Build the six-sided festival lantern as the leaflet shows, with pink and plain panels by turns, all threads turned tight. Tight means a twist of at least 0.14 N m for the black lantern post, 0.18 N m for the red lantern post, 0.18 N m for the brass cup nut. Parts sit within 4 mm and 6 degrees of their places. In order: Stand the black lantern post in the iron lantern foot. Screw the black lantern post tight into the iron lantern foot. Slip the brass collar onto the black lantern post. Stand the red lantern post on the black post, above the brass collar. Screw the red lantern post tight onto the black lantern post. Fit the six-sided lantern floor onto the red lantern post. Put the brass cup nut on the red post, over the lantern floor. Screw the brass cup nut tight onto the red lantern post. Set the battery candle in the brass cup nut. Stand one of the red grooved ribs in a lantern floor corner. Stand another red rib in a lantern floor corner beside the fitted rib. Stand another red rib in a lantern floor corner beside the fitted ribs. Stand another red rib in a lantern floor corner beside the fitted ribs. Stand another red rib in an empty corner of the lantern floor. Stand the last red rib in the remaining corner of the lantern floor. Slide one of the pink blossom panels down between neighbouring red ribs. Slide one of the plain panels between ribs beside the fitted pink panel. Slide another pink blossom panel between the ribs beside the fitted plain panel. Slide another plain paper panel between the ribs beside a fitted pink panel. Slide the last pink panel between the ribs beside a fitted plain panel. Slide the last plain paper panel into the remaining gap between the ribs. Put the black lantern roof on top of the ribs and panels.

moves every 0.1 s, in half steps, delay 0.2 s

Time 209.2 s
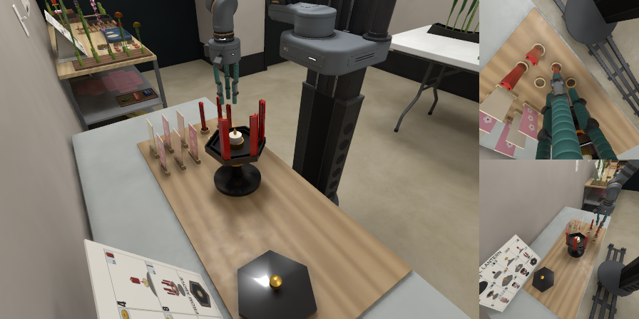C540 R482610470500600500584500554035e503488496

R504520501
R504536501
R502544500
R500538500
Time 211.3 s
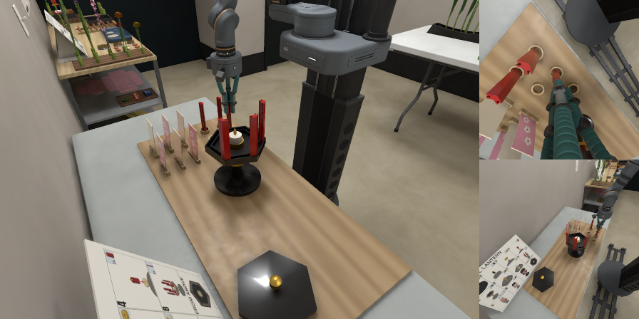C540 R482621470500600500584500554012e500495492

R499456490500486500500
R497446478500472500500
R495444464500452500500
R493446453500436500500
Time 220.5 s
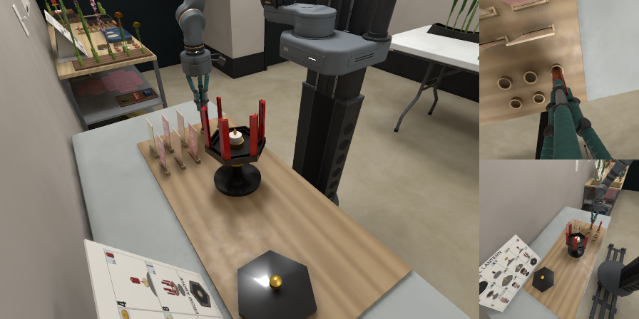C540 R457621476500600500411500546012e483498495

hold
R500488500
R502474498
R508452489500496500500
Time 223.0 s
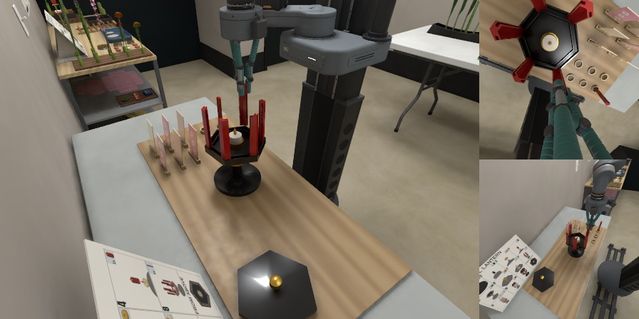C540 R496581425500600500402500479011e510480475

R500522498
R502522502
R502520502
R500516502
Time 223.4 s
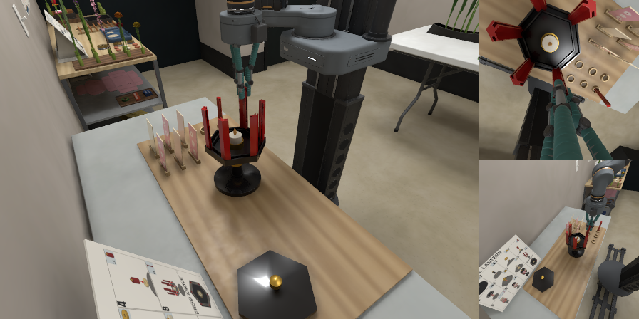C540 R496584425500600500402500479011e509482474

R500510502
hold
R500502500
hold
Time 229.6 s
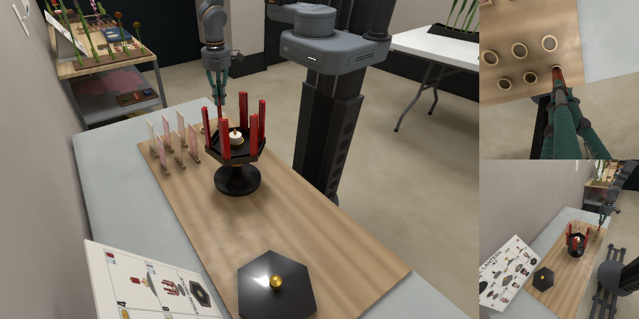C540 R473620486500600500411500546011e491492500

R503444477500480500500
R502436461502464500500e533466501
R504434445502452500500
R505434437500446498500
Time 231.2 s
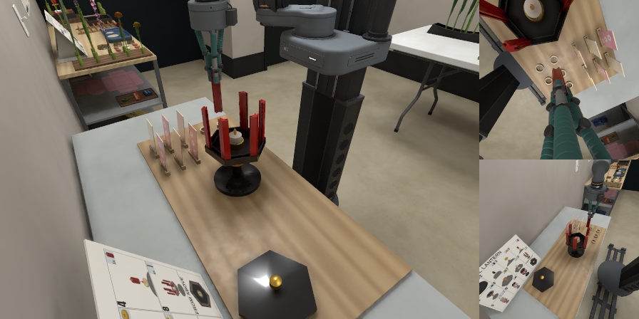C540 R475579437500600500438500422011e502480481

R505502437498462502500
R502508459498476500500
R501512482498488500500
R499510494
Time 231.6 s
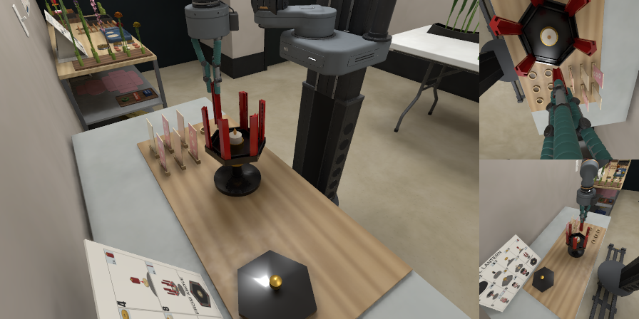C540 R477579422500600501466501406011e500483469

R500504500498498500500
hold
hold
R500508500
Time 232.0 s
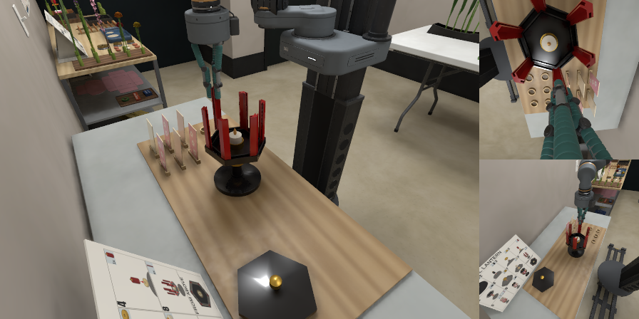C540 R477581420500600500470500405011e500484469

R500516502500498500500
R500522502
R498522500
R498520500e496514499
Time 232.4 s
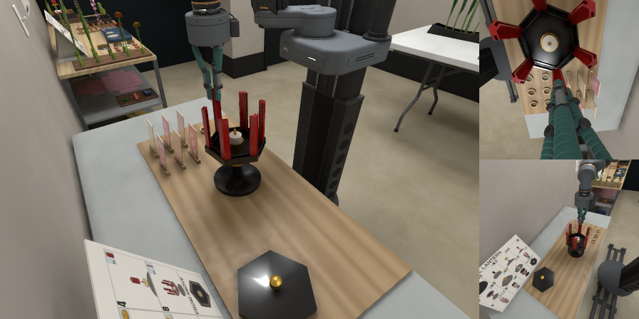C540 R477583421500600500471500404011e500485468

R498518502
hold
hold
hold
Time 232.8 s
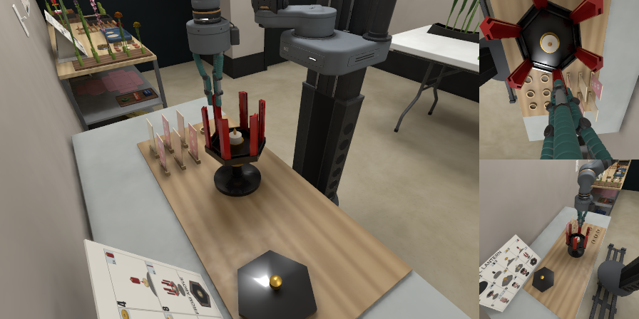C540 R476587421500600500471500404011e499487468

R498502500502500500512
hold
hold
hold
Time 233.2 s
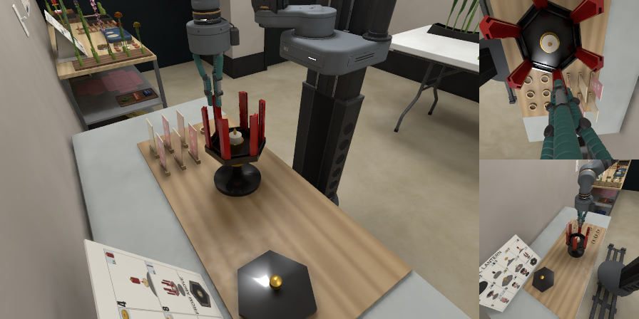C540 R476587421500600500471500404016e499487468

hold
hold
hold
R500488500
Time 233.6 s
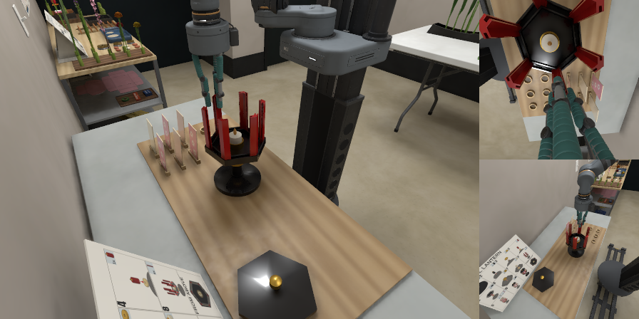C540 R476587421500600500471500404023e499487468

R500470500500502500503
R496446503500508500500
R487434508500516500500
R453460523500530500500
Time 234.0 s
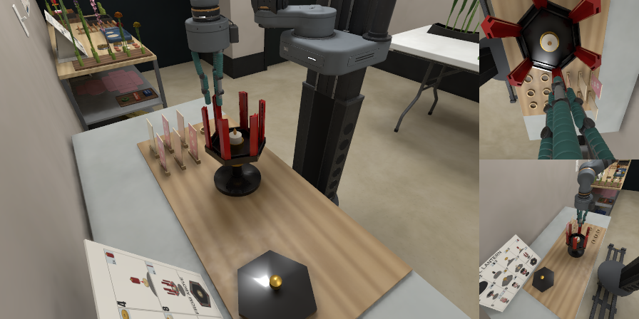C540 R476583421500600500469500405026e500484470

R423502540500540500500
R419550542500546500500
R435582536500546500500
R452602527500544500500
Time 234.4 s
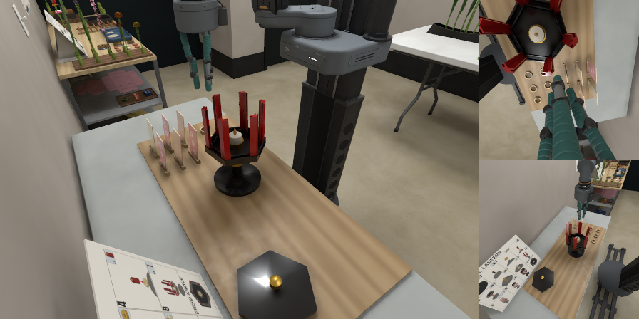C540 R465578427500600500448500415027e494485473

R459604522500542502500
R463596520500538502500e465554493
R470582515498530500500
R481560511498520502500
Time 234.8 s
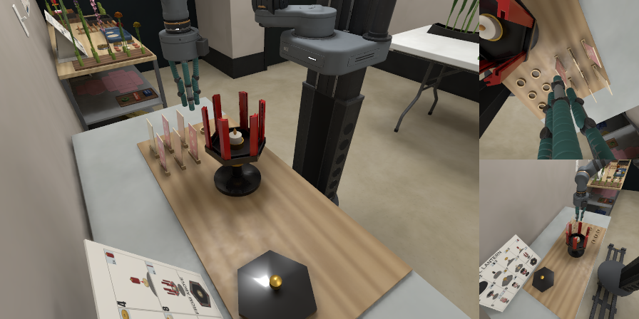C540 R455599433500600501424501435027e485496471

R492536503498510502500
R500516498
R500506500
hold
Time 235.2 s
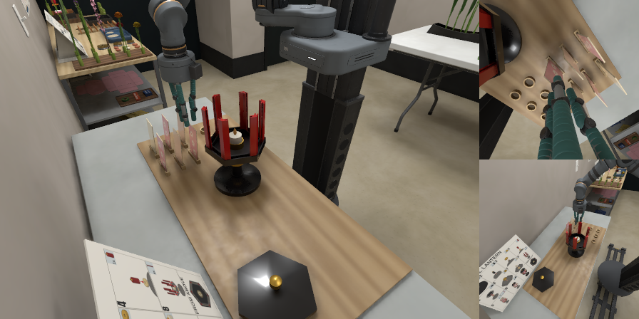C540 R451610435500600500416500446027e482501470

R500500500500500500500
hold
R500500500
R503506504497500505500
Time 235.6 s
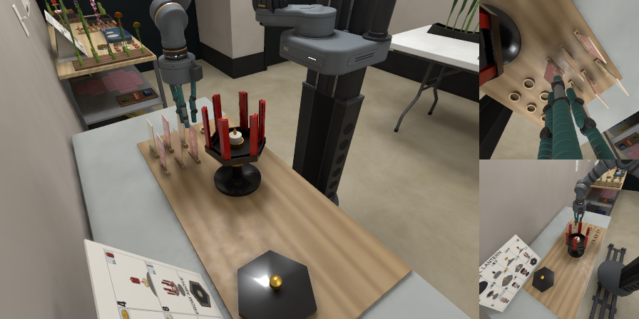C540 R451610435500600500416500446026e482501470

R509514505493500509500
R511528504494500511500
R509542503494500511500
R504542499
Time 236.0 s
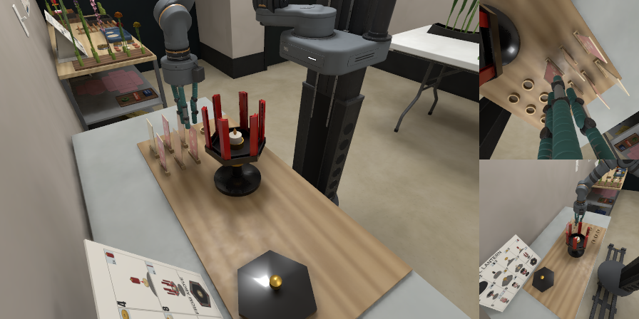C540 R452612435497600498416496446027e483500471

R500532498
R498516500
hold
R500500500
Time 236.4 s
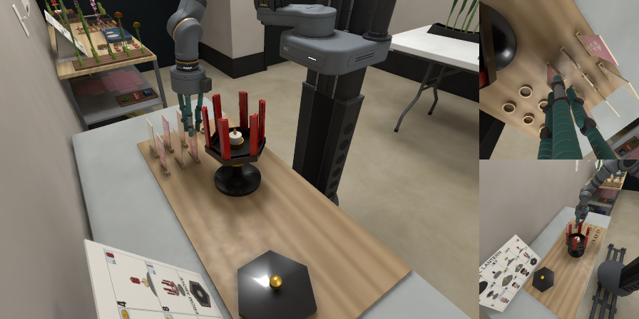C540 R453620435492600495416491446027e484504470

hold
R500500500500500500473
R500500500
hold
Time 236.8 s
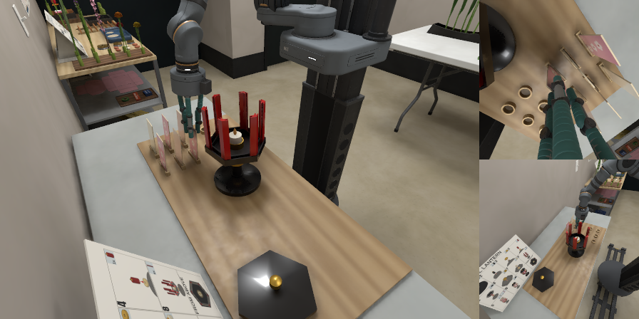C540 R453621435492600495416490446026e484504471

hold
hold
hold
hold
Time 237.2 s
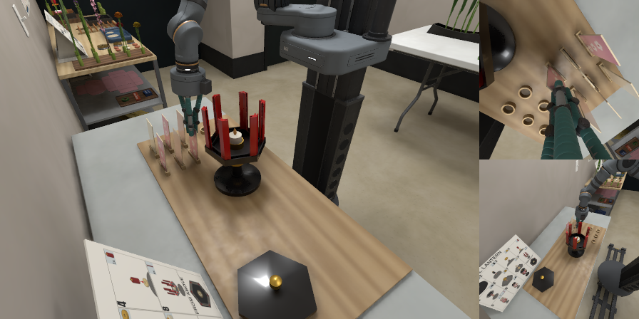C540 R453621435492600495416490446008e484504471

hold
hold
hold
R500488500
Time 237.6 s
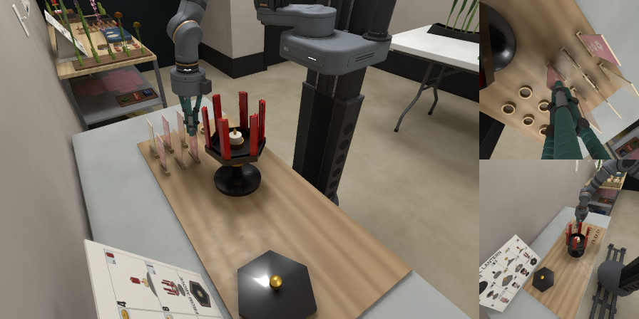C540 R453621435492600495416491446007e484504470

R502474502
R504452501
R506430501
R511408492500498498500
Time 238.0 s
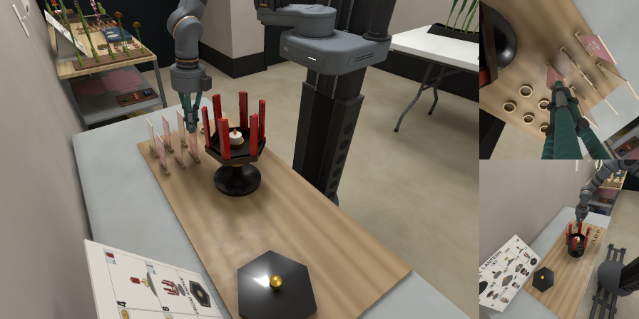C540 R453615435491599494416490446006e486500472

R514394484501496496500
R518388473501494496500
R521388465501494496500
R522388460501494494500
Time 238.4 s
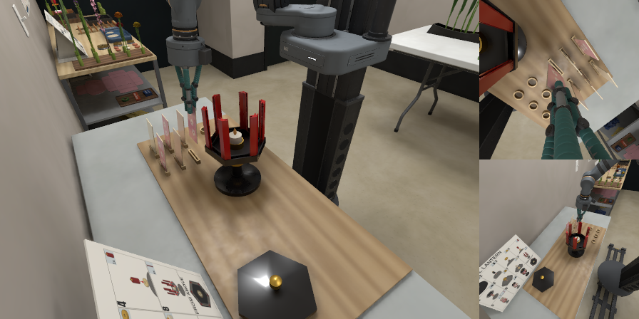C540 R456593432493600494418491444006e491489477

R520388461501492494500
R520388461501492494500e512484486
R522390458503494495500
R525394454503492495500
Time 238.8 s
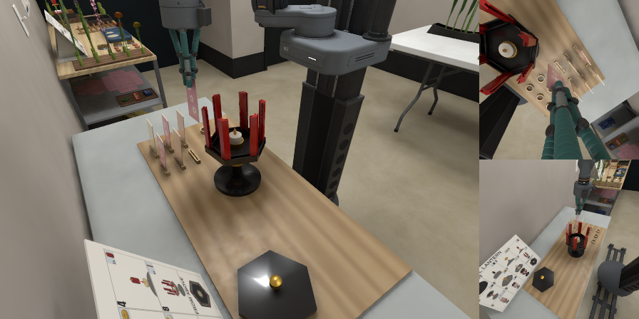C540 R460572425497600493420493440006e495483476

R532404441501492494500
R541436423501492494500
R547468410501492494500
R546496412501494496500
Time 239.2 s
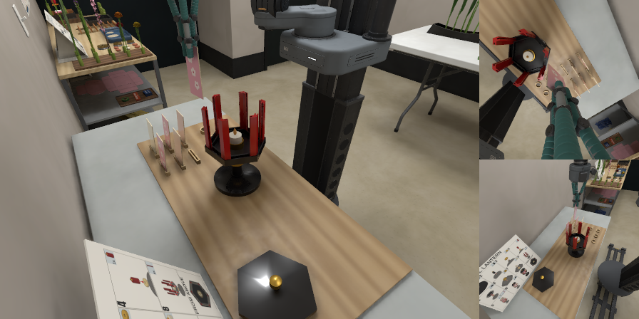C540 R467549412502600494424497436006e497481466

R537512426502494498500
R525518452500496498500
R513518476
R505512491
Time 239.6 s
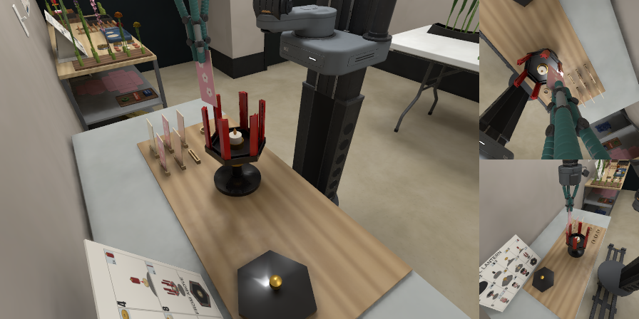C540 R475550397504600496426500432006e499486451

R502506498
hold
hold
hold
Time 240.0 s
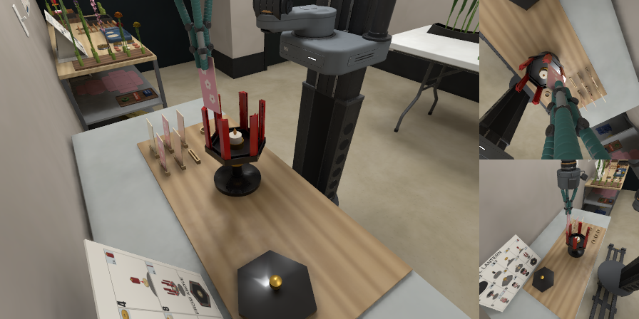C540 R476552396505600495426500432006e499486451

hold
R498502502
R496504503498500498500
R496506503
R498508502
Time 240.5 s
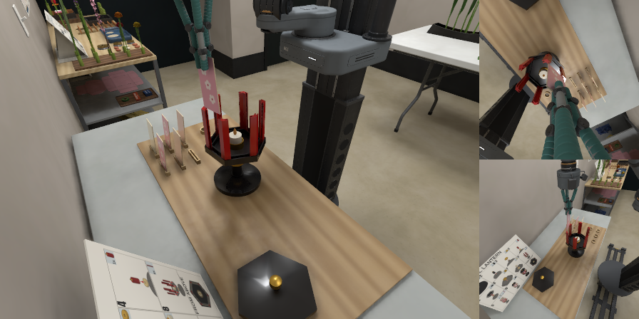C540 R475552396505600495426500432006e499486451

R500508500
R502506500
R502504500
R500504500500502502500
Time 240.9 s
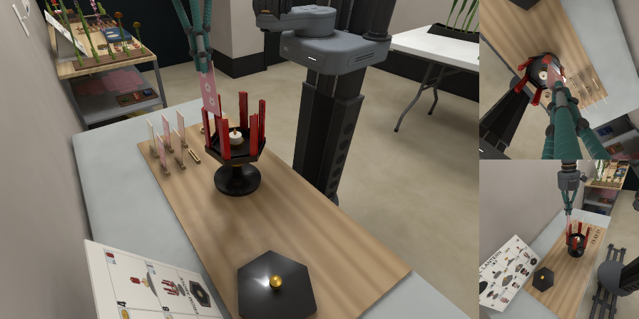C540 R475554396505600494426500433006e498487452

R500504500
R502504500
R500506500
R500506500
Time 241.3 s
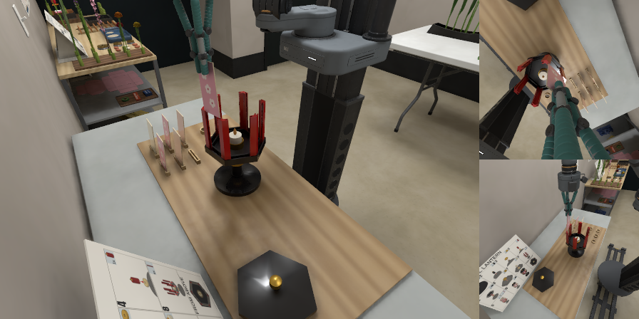C540 R475555396504600494426499433006e499487453

R500504500
hold
hold
R502506498505500503500
R505514493507500505500
